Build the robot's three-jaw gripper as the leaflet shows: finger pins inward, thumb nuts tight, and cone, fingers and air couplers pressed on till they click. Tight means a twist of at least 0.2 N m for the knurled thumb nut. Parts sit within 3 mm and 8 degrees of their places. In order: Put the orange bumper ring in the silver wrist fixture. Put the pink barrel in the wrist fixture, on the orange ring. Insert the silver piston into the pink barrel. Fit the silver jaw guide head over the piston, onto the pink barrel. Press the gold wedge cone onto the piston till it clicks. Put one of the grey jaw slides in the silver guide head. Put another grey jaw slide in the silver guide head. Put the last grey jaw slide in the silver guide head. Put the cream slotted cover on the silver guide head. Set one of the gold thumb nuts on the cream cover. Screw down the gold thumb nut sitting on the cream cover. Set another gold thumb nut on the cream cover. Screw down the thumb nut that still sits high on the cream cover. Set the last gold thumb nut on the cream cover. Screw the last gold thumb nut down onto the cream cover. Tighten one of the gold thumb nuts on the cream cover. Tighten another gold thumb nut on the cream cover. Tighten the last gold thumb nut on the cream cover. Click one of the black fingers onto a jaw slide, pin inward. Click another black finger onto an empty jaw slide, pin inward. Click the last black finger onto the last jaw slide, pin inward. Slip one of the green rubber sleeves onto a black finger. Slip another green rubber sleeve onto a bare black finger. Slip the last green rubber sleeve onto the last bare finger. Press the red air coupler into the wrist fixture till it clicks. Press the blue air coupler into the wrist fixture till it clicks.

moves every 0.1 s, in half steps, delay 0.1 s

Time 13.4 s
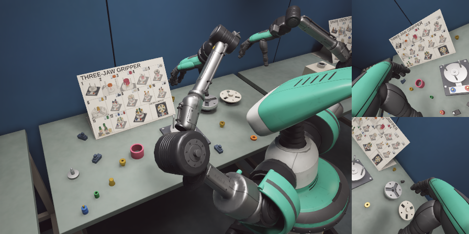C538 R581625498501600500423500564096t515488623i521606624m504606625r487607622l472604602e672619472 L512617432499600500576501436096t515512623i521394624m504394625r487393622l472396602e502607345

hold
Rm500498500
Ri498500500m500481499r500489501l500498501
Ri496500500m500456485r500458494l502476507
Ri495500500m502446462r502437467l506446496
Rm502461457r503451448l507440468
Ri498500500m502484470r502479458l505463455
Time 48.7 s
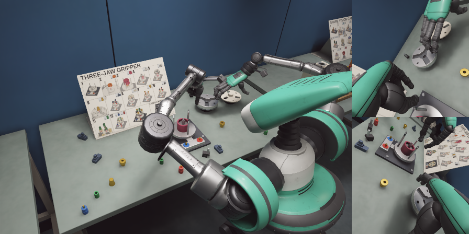C538 R575686515501600500403501475096t516464606i521630607m504630609r487631605l469625583e663635480 L526672491499600501486500401006t515468625i515438625m506457574r490460566l479461560e484633390

B504516444
B503512458
B502508474
hold
hold
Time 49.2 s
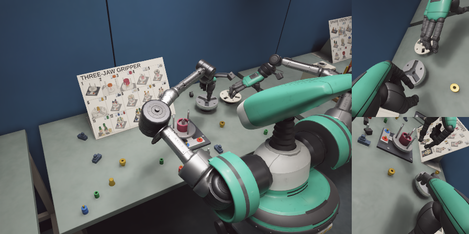C538 R591686515501600499401501490096t516464606i521630607m504630609r487631605l469625583e674635464 L539672499499600501471500404005t515468625i515438625m506457574r490460566l479461560e482633407

hold
hold
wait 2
Lt500505501i499493501m500499503
Lt499525502i499471499m499492519r499500508l500501503
Lt499547496i502450492m497462539r497482536l499496524
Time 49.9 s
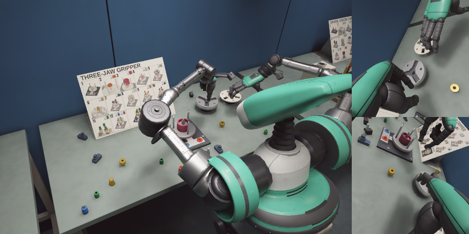C538 R591686515501600499401501490096t516464606i521630607m504630609r487631605l469625583e674635464 L539672499499600501471500404007t515469625i515436626m507457574r490460566l479461560e482633407

Lt498555485i505445482m495435534r495443547l495469544
Lt500543481i506465485m498426513r497417527l490427529
Lt498523485i504482489m502450496r500435503l490421498
Lt502509492m502476492l495448479
Lt502503497r501486493l500481484
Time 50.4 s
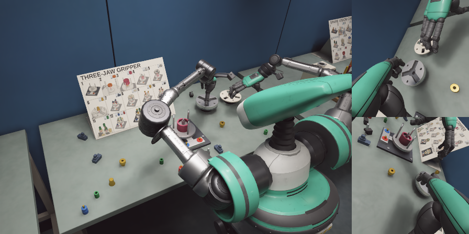C538 R591686515501600499401501490096t516464606i521630607m504630609r487631605l469625583e674635464 L539672499499600501471500404096t513534609i520373610m503377612r486383612l470394600e482633407

Rt499501501i500498501m500499501r500498502l501499502 Lt502499501i501503502m500501502r500496499l503501501
R513500506m500499500 L501504513500496500500t500496504i501506505m500505504r500501503
R530500514m500499501r500499501 L504512528500488500500t500495504m500505504
R554500529t500501501 L509526554500480500500t500494505i500504504m500505504r500504503
R575500539t500505504i500497502m500498501 L511536576500472500500t500498501i500501500m500501500
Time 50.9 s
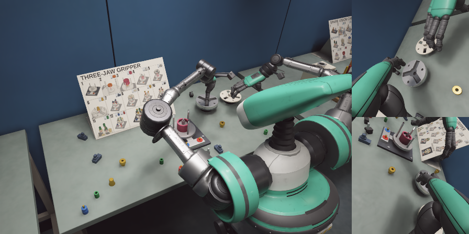C538 R593686516501600500401501490096t515465607i521628608m504629609r487629606l470624585e675636463 L539673501499600501475500403096t515533610i521376612m504375612r487375610l471381590e484633409

R585500547t500508505i500495503m500497501 L512544590500468500500t500501499i500502501m500501501
R586500545t500499500i500501500m500501500 L512548592501466502500t500499501
R570500536m500501500 L511552588503466501500i500503502m500502501
R550500525 L510552579503470501500t500501499i499500500m500501501
R526498514 L507548559503478501500t500500499e566550536
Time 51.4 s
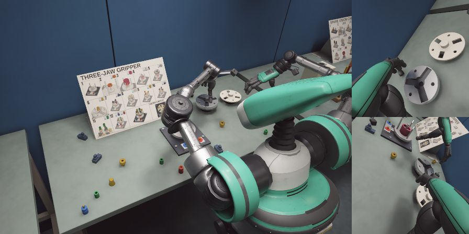C538 R613686527500600499401500490096t515467610i521627609m504628610r487629606l470624585e679640462 L542684523499600499502499400096t515529613i521379614m504377614r487377611l471381590e503639424

L504540536503486501500t500496503i500502501m500501501e541546523
R500498500 L501526516t500498502i500499500m501500500e516530511
Lt500499501i500501501m500501501
L500502500501500502500t500503498i500499500m500499500
L500498500t500501499i500499500
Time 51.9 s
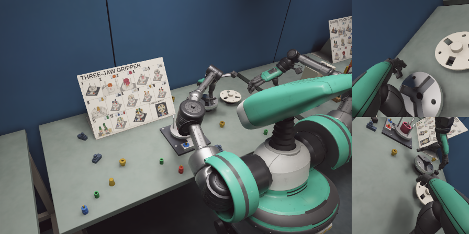C538 R617686529501600499401501490096t515465609i521628609m504628610r487629606l470624585e679640462 L543693532500600500513500401096t515528614i521379614m504378615r487377611l471381590e513648429

Lm500500499
L500508500
L500518500
L500528500e496524500
L500532500e496526500
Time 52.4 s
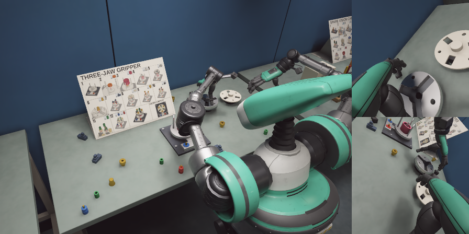C538 R617686528501600499401501490096t515465609i521628609m504628610r487629606l470624585e679640462 L543694532499600500513501401096t515529613i521378614m504378615r487377611l471381590e513648429

L499532498e496522500
L501526497
L501516497
L500506500
hold
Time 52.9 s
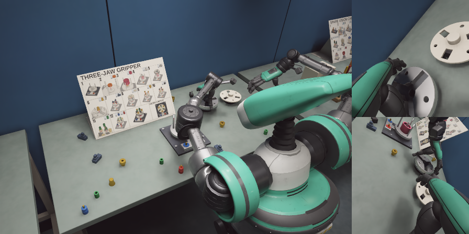C538 R617686529501600499401501490096t515465609i521628609m504628610r487629606l470624585e679640462 L543701532499600500513501401096t515529613i521378614m504378615r487377611l471381590e512653429

Lt500498501i500505503m500500501r500501501l500501501
Lt500495503i500508505m500504503r500504503l501504504
Lt500495503m500504503r500504503
Lt500496503i500506504m500505504r500504503l500505504
Li500505503m500504503r500504503l500505504
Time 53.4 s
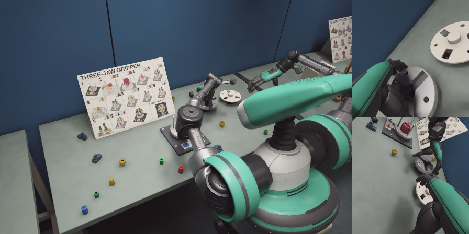C538 R617686529501600499401501490096t515465609i521628609m504628610r487629606l470624585e679640462 L543702532499600500513501401096t515525616i521385619m504381617r487381614l472384594e512654429

Lt500500501m500505503r500504503l500505504
Lt500504497i500501500m500505503r500505503l500505504
Lm500505503r500505503l500505504
Lm500504503r500505503l500504503
Lm500502501r500504503l500506504
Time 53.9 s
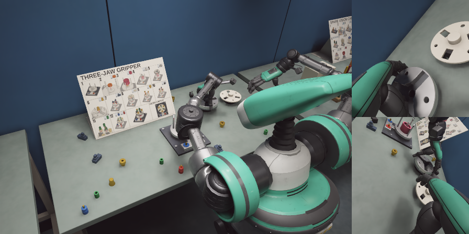C538 R617686529501600499401501490096t515465609i521628609m504628610r487629606l470624585e679640462 L543702532499600500513501401096t515526615i521387620m504388622r487387618l472392600e512653429

Lt500493504i500504502m500502500r500504502l500501501
Lt500485507i500509503m500504500
Lt501478508i500513504m500507501
Lm500507501
Lt501482505i499514505m500510502r500504501l500501500
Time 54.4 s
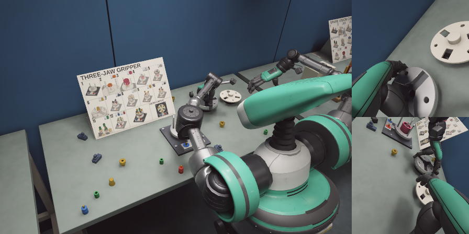C538 R617686528501600499401501490096t515465609i521628609m504628610r487629606l470624585e679640462 L543702532499600500513501401096t515519619i521389621m504389623r487392621l472396602e512653429

Lt500484504i499515505
Lm500511502
Lt498485503
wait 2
L500486500
L499466498
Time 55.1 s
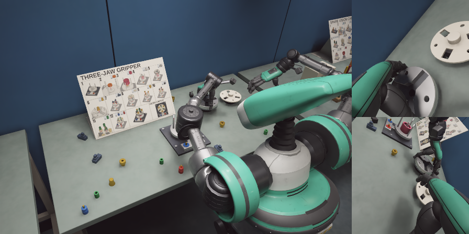C538 R617686528501600499401501490096t515465609i521628609m504628610r487629606l470624585e679640462 L543702532499600500513500401096t516518620i521388620m504389623r487392621l473400604e512653429

L489436483503504501500t497486503i500517505r501505501
L478410462503508501500
L463408438500512500500t496487502m501512502e420456461
L454418425500516500500e410460449
L448434415500520500500e403474439
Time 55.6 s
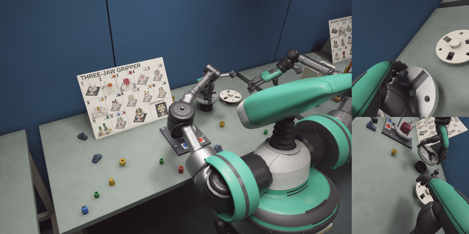C538 R617686529501600499401501490096t515465609i521628609m504628610r487629606l470624585e679640462 L539687525499600501508501400096t516518620i521388621m504389623r487393621l473400604e502646425

L447440410499522498500e408484431
L444452405497522499500t495488502i499517505e415488424
L443456404497522499500
L441466400497524499500
L439478399499524498500
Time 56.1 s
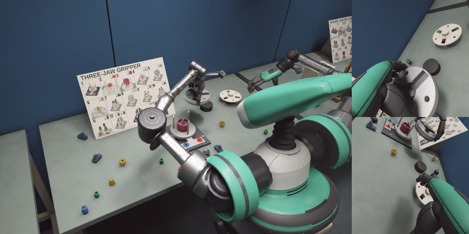C538 R617686529501600499401501490096t515465609i521628609m504628610r487629606l470624585e679639462 L525674502499600501490501401096t515517620i521388621m504389623r487392621l473400604e478642407

L440490403499522498500
L444502410497522499500t495489502e451520413
L460518431497516499500e465514427
L477526457498510501500e479516452
L491518482
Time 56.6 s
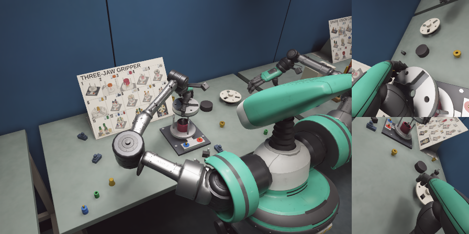C538 R617686528501600499401501490096t515465609i521628609m504628610r487629606l470624585e679640462 L511674479500600501471501404096t514518620i521388621m504389623r487392621l473399604e464647384

hold
Lt497489502r501506502
L501496497
hold
hold
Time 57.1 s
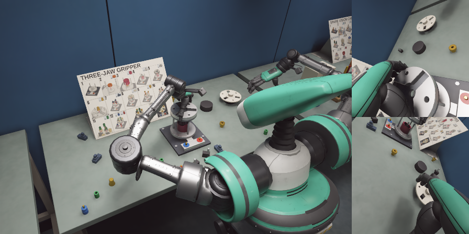C538 R617686529501600499401501490096t515465609i521628609m504628610r487629606l470624585e679640462 L510677477499600500470500405096t514518620i521388621m504389623r488393621l473399604e463649382

L500498500499500498500
L502502499501498497500t498489502i498517505m501512502r501507502
L502504499501498497500
L500504500
L498502501
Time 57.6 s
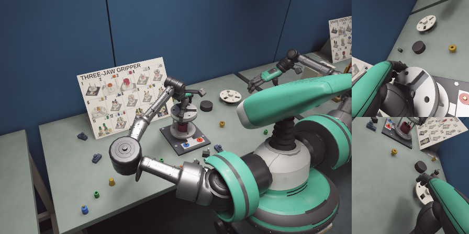C538 R617686529501600499401501490096t515465609i521628609m504628610r487629606l470624585e679640462 L510678477501600500470500404096t515518620i521389621m504389623r488393622l473399604e462649382

L500502500
L502502499
L501500497
L501498497
hold
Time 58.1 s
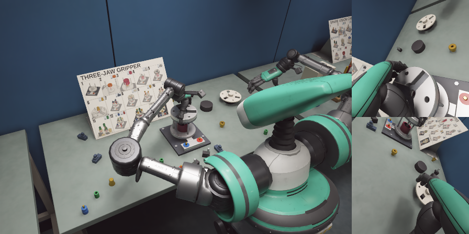C538 R617686529501600499401501490096t515465609i521628609m504628610r487629606l470624585e679640462 L510680477501600500470500404096t516519619i521389621m504390623r488393622l473399604e462650382

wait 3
L502496499
hold
hold
L502506499
L503516498
L502522499501500502500
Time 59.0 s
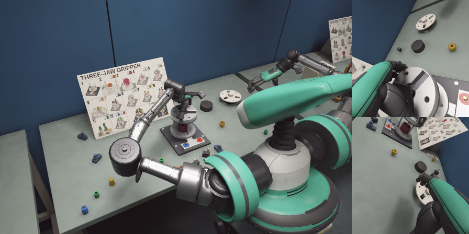C538 R617686529501600499401501490096t515465609i521628609m504628610r487629606l470624585e679640462 L510681477501600500470500404096t515519619i521389621m504390623r488393622l472398604e462650382

L502522499
L502518499
L502514499
L502510499
L502508499
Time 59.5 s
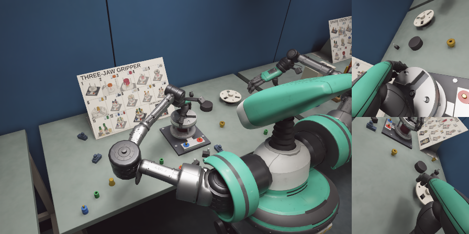C538 R617686529501600499401501490096t515465609i521628609m504628610r487629606l470624585e679640462 L510687477500600501470501405096t515519619i521389621m504390623r488393622l472398604e462653381

hold
hold
hold
L500500500
L500494500
L500492500
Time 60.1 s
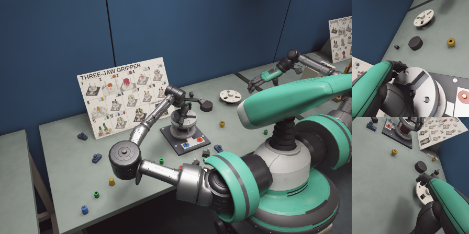C538 R617686528501600499401501490096t515465609i521628609m504628610r487629606l470624585e679640462 L510687477500600501470501405096t515519619i521389621m504390623r488393622l472398603e462653381

L500492500
L500496500
L500500500
L499502498
L500504500
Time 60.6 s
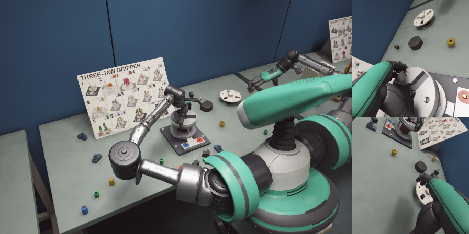C538 R617686529501600499401501490096t515465609i521628609m504628610r487629606l470624585e679640462 L510687477500600500470500405096t515519619i521389621m504390623r488394622l472398603e462653381

L502500499
L502498499
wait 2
L502498499
L501504497501500502500t499490503i499512504m500509502r501505501
Lt499497501i500504502m500503501r500502500l500499500
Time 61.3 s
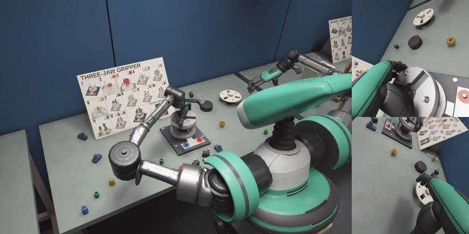C538 R617686529501600499401501490096t515465609i521628609m504628610r487629606l470624585e679640462 L510689477500600501470501405096t515519619i521389621m504390623r488394622l472398603e462654381

Lt500500499i500499500m500499500r500499500
Lt499501499i500499499m500499499r500499499
Lt499502499i500499499m500498498r500498499l500498499
Lt499502499i500499498m500498498r500497498
Lt500504497i500495496m500493495r500493496l500494496
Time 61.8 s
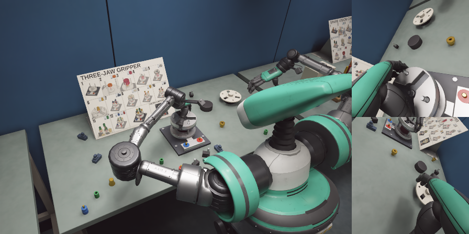C538 R617686529501600499401501490096t515465609i521628609m504628610r487629606l470624585e679640462 L510689477500600501470501405096t516521618i521386620m504388622r487392621l472397603e462654381

L500500500t501506496i500494496m500493495r500489493l500491494
Lt497503498l500488491
Lt499501499r500494496
Ll500496496
Ll499497498
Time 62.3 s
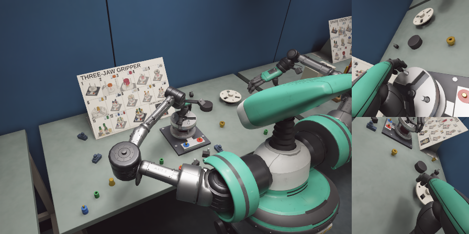C538 R617686529501600499401501490096t515465609i521628609m504628610r487629606l470624585e679640462 L510689477500600501470501405096t514526615i521380616m504380617r487380613l472385595e462654381

hold
L500492500
L500480500e501488502
L502458499e502480503
L502444499e503478505
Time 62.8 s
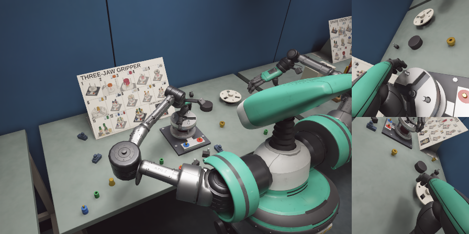C538 R617686529501600499401501490096t515465609i521628609m504628610r487629606l470624585e679640462 L510687477500600501470501405096t515526614i521380616m504380617r487379613l471383592e462653381

L500444500e504480507
L500456500e503480501
L499476498e502490503
Le500498500
L500500500
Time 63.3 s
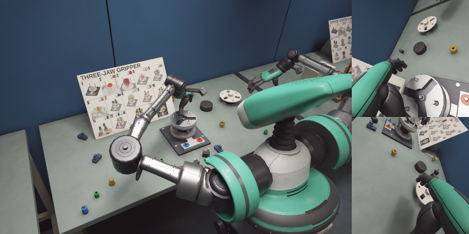C538 R617686528501600499401501490096t515465609i521628609m504628610r487629606l470624585e679640462 L510676477500600501470501405096t515526614i521380616m504380617r487379613l471383592e463648382

hold
hold
hold
Lt500500501m500501500
Lt500497503i498504503m500517503r500509503l500502501
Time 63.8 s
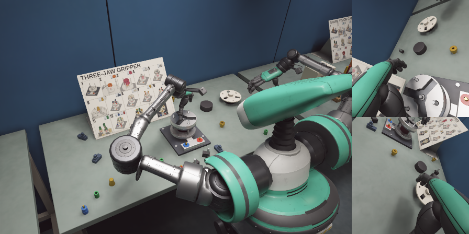C538 R617686528501600499401501490096t515465609i521628609m504628610r487629606l470624585e679640462 L510676477500600501470501405096t515526615i521380616m504380617r487379613l471383592e463648382

Lt501493505i496509506m500553493r500543503l501519511
Lt501489506i495512507m501567472r502573479l505558509
Lt500489505i496510505m502551458r503565454l507572481
Lt500492504m502523466r504532457l506551458
Lt500496502r502506475l504520463
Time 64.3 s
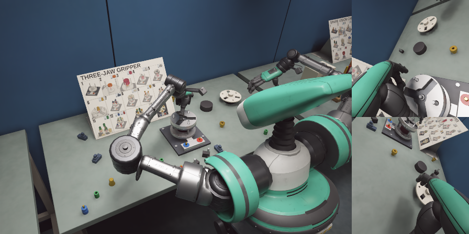C538 R617686529501600499401501490096t515465609i521628609m504628610r487629606l470624585e679640462 L510676477500600501470501405076t515515622i516393623m505453584r490458582l477454589e463648382

Lr500501492l501502485
Lr500500496l501500494
Ll500499497
Ll500499497
Ll500500499
L495494496t500495501i500511502
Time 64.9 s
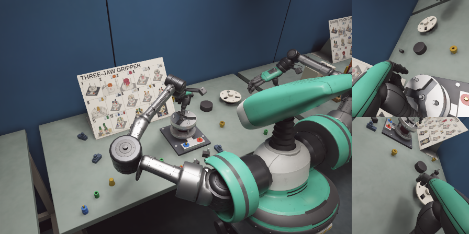C538 R617686529501600499401501490096t515465609i521628609m504628610r487629606l470624585e679640462 L510676477500600501470501405072t515512623i515394623m506457575r490460566l478460560e463648382

L488480489500502500500t500490501i500517502
L473474472500506500500t500488501i500516501
L453476449500510500500t500487500i500512500
L435488432500514500500t499488500i499512500
L427498423500516500500t499488500i499512500
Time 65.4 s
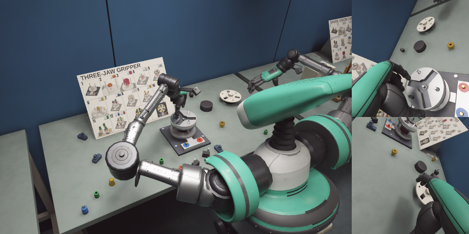C538 R617686529501600499401501490096t515465609i521628609m504628610r487629606l470624585e679640462 L503672470499600501466501406045t515496624i515415625m506457575r490460566l478461560e461649376

L423506421499516498500t500488500i500512500e490516411
L423512421497516499500t500489500e496510410
L423516421498516501500t500491500i500506500e502514418
L424520423498516501500t500491500i500504500e506516417
L424522423499516498500t501497499i501508499m500500499r500500499l501500499
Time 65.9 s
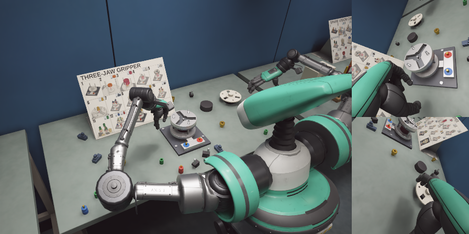C538 R617686528501600499401501490096t515465609i521628609m504628610r487629606l470624585e679640462 L485674452499600501454501411023t515481625i515429626m506457575r490460566l478461560e459653353

L424520423500516500500t501500500i500502500m499500500
L426526422498516501500t500499500i500502500m499500500
L427528423498516501500t501490498i501508498m500500498r500500499l500500499
L426530426498516501500t500497500i500498500m501500500r500500501l500500501
L426534426498516501500m500500501r500500501l500500501
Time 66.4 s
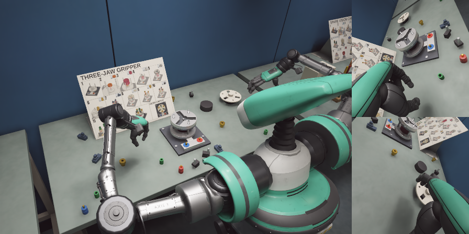C538 R617686528501600499401501490096t515465609i521628609m504628610r487629606l470624585e679640462 L463681429499600501440501420010t516472623i516438624m506457573r490460565l479461559e462656335

L426536426497516499500i499494501
L429540427497516499500
L434544431498514501500
L437550436498512501500
L449550447500510500500
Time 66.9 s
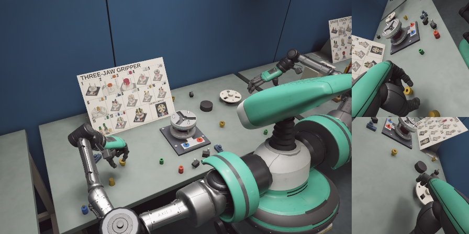C538 R617686528501600499401501490096t515465609i521628609m504628610r487629606l470624585e679640462 L445691411499600501430500429015t515474624i515432625m506457574r490460566l479461560e466656326

L467546467500508500500
L483532485
L494516494
hold
hold
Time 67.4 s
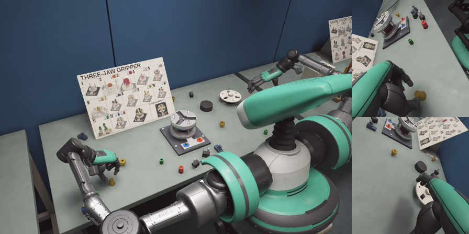C538 R617686529501600499401501490096t515465609i521628609m504628610r487629606l470624585e679640462 L439700404500600500427500432015t515474624i515432625m506457574r490460566l479461560e467656324

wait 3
L499498503
hold
hold
L500500500
hold
hold
L500510500
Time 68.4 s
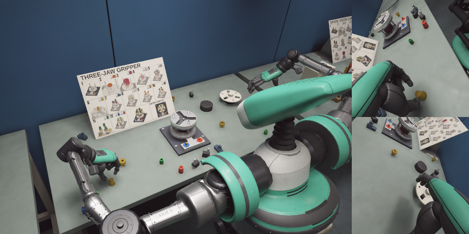C538 R617686528501600499401501490096t515465609i521628609m504628610r487629606l470624585e679640462 L438700405500600500427500432015t515474624i515432625m506457574r490460566l479461560e467656324

L500522500
L500530500
L502528499
L502518499
hold
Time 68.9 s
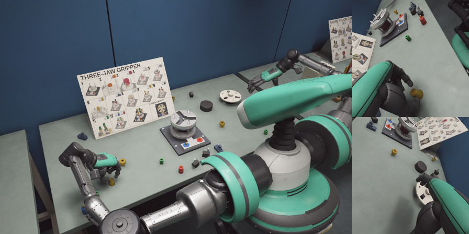C538 R617686528501600499401501490096t515465609i521628609m504628610r487629606l470624585e679640462 L439706405500600500427500432015t515474624i515432625m506457574r490460566l479461560e467657324

hold
Lt500498500i500502500
Lt500495500i500505500
hold
Lt500495500i500505500
Lt499496500i500505500
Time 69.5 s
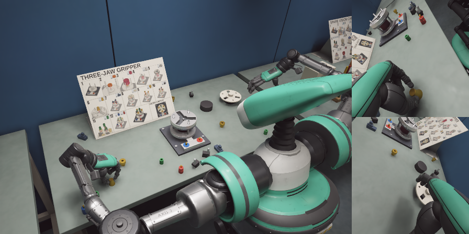C538 R617686528501600499401501490096t515465609i521628609m504628610r487629606l470624585e679640462 L439706405500600500427500432008t516470624i516436625m506457574r490460566l479461560e467657324

Lt499496500i500505500
Lt500501500
Lt501494498i501506498m500500499r500500499l500500499
Lt501487496i502512496m500500497r500500497l500500497
Lt502481494i503516494
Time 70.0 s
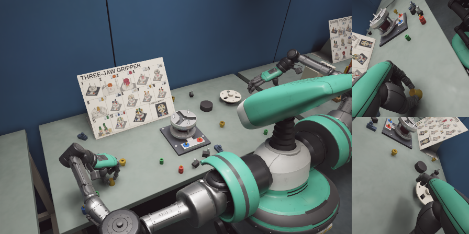C538 R617686528501600499401501490096t515465609i521628609m504628610r487629606l470624585e679640462 L439706405500600500427500432005t515468624i516440626m506457574r490460566l479461559e467657324

Lm500500497r500500497l501500497
Li502516494m500500497r500500497l501499497
Lm500500497r500500497
Lm500500497r500500497l500500498
Lm500500497r500500497l500500498
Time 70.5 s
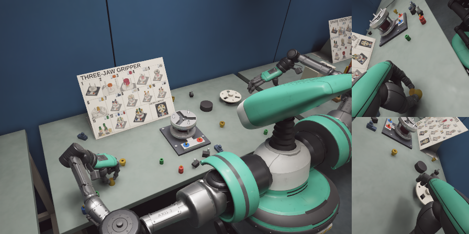C538 R617686528501600499401501490096t515465609i521628609m504628610r487629606l470624585e679640462 L439706405500600500427500432003t515467624i516441625m506456569r490460561l479460555e467657324

L500498500
L501482502m500500497r500499498l500499498
L507464507
L526446526m500500497r499499498
L545436545
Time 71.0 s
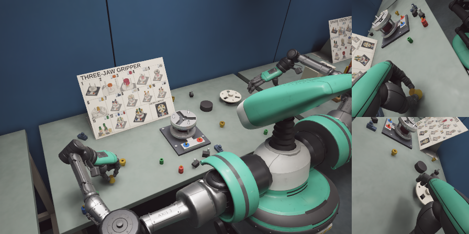C538 R617686528501600499401501490096t515465609i521628609m504628610r487629606l470624585e679640462 L440701406500600500427500432003t515467624i516441625m506456565r490459557l479459552e467656324

L559436562m500499498r500499499l500499499
L567442571
L572448575
L574452574r499498499
L575456576
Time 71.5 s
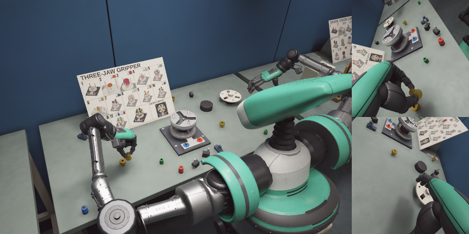C538 R617686529501600499401501490096t515465609i521628609m504628610r487629606l470624585e679640462 L456686423499600500427499432004t515467624i516440625m506455563r490458556l478458551e464656332

L575460576e481492560
L576464577e483486566
L577464579
L577470579
L577470579
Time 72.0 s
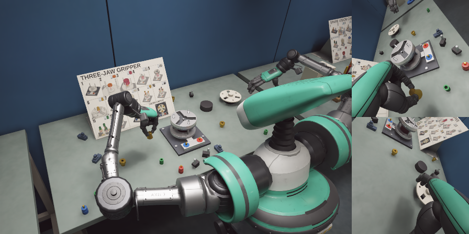C538 R617686528501600499401501490096t515465609i521628609m504628610r487629606l470624585e679640462 L474677441499600500427499432004t515467624i516440625m506455563r490457556l478458551e459655349

L579476578
L580480579e506480587
L579486582e511480588
L578494581e516484585
L575512576e520496582
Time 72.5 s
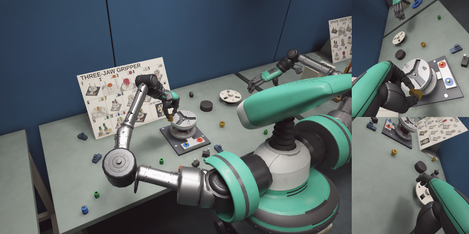C538 R617686528501600499401501490096t515465609i521628609m504628610r487629606l470624585e679640462 L496671464499600500427500432004t515467624i516440625m506455563r490457556l478458551e460650371

L568524568e521498570
L548538548
L523538525502500499500
L507528507
hold
